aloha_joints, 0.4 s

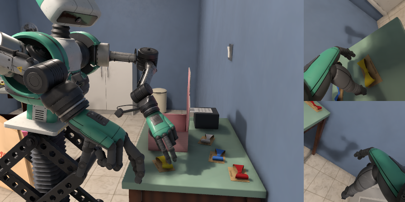R joints 54 130 -62 121 116 -33 -10, 350 -507 175, 0 0 -100, 100 0 0, 96, tips 15 -12 123, 24 105 124, 6 106 125, -10 40 66, -21 39 60. L joints 94 15 -105 106 42 -54 37, 446 -124 48, 32 14 -94, -40 92 0, 92, tips 15 7 124, 24 -101 125, 6 -101 125, -10 -40 66, -21 -39 60. Torso joints 231. Base. Camera 479 -993 450, -9 96 -25, 100 10 1
[1.648, 0.258, -1.835, 1.847, 0.735, -0.939, 0.649, 0.96, 0.015, 0.007, 0.124, 0.024, -0.101, 0.125, 0.006, -0.101, 0.125, -0.010, -0.040, 0.066, -0.021, -0.039, 0.060, 0.948, 2.270, -1.089, 2.109, 2.025, -0.580, -0.178, 1.00, 0.015, -0.012, 0.123, 0.024, 0.105, 0.124, 0.006, 0.106, 0.125, -0.010, 0.040, 0.066, -0.021, 0.039, 0.060, 0.231, 0.000, 0.000, 0.000]

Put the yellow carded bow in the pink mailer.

[1.639, 0.264, -1.840, 1.844, 0.722, -0.930, 0.651, 0.96, 0.015, 0.007, 0.124, 0.024, -0.100, 0.125, 0.006, -0.101, 0.125, -0.010, -0.040, 0.066, -0.021, -0.039, 0.060, 0.948, 2.270, -1.089, 2.109, 2.025, -0.580, -0.178, 1.00, 0.015, -0.012, 0.123, 0.023, 0.106, 0.124, 0.006, 0.106, 0.125, -0.010, 0.040, 0.066, -0.021, 0.039, 0.060, 0.231, 0.000, 0.000, 0.000]
